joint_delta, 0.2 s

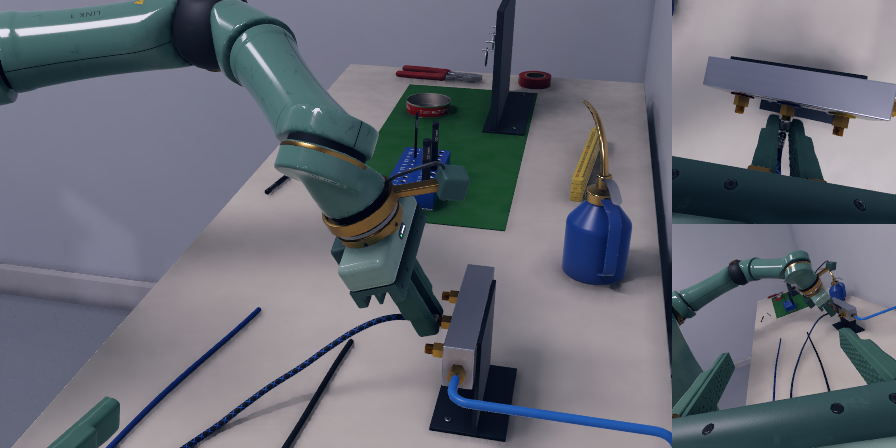R joints 27 38 20 117 -90 100 -66, 433 -249 238, 20 98 -7, 97 -21 -11, 110. L joints 111 17 -104 80 -138 96 27, 650 120 91, 42 22 -88, -9 -96 -28, 12. Torso joints 250. Camera 701 -674 568, -16 89 -43, 99 17 -1

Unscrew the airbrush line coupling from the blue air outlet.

R501500500500500500500500 L445586597532559414514488
